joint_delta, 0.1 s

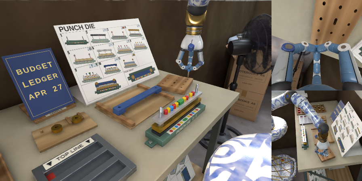R joints 21 56 -31 70 29 62 -52, 519 -360 869, 0 0 -100, 100 -5 0, 5, tips 0 -11 132, 8 5 132, -10 6 132. Torso joints 518. Base. Camera 158 301 1126, 65 -61 -44, -69 -72 -2

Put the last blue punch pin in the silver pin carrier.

R477439488542481519508495t500503498i496497496m505497497 B500500500
